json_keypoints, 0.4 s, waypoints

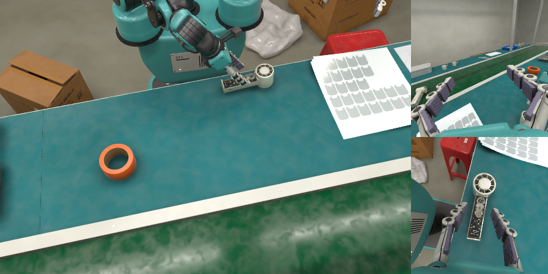R 310 127 815, -4 56 -83, 100 5 -1, 58. L 358 390 1067, 88 -48 -7, -47 -88 11, 116. Camera 1051 -67 1714, -51 4 -86, 16 99 -4
{"right": {"points": [314.3, 60.1, 913.8, 270.9, 125.2, 814.8, 349.0, 129.5, 814.3]}, "left": {"points": [252.7, 447.0, 1075.5, 326.0, 330.2, 1074.2, 389.7, 449.5, 1059.7]}}

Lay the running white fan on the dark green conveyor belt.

{"right": {"points": [312.9, 79.3, 881.7, 270.1, 143.8, 782.0, 348.3, 148.0, 781.9]}, "left": {"points": [253.0, 447.2, 1075.2, 326.3, 330.4, 1073.9, 390.0, 449.7, 1059.6]}}
